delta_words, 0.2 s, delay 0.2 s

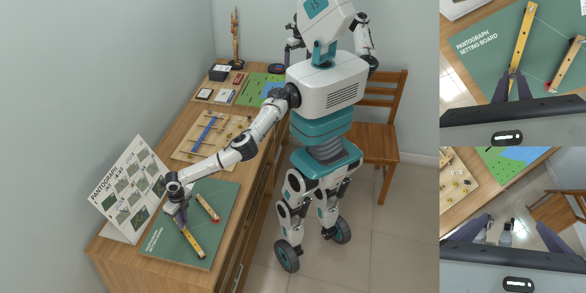R 345 1012 1784, 0 100 0, 88 0 47, 128. L -256 1259 956, 0 100 0, 54 0 84, 19. Base. Camera 1344, -5 66 75, 100 8 0

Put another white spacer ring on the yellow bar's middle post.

L left 5 down 7 away 5 tipaway 1 close 8 B500500500
